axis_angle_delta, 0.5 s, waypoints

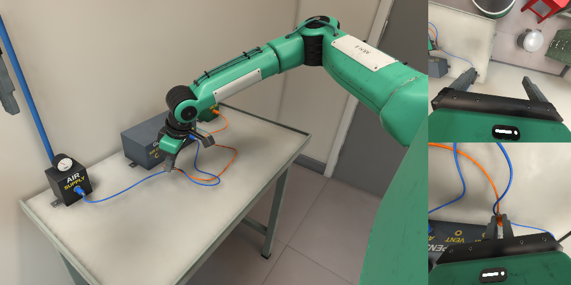R 637 -213 58, 23 8 -97, -32 95 0, 12. L 584 171 391, 0 0 -100, 0 100 0, 110. Base. Camera 202 221 544, 46 -69 -56, -83 -56 3

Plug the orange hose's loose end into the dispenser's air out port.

right position: 3.5 -2.1 -1.3; rotation: -0.01 -0.04 -1.00 21.5; gripper: 0.0
left position: 0.0 0.0 0.0; rotation: 0.30 0.95 -0.06 0.1
base: 0.0 0.0 0.0
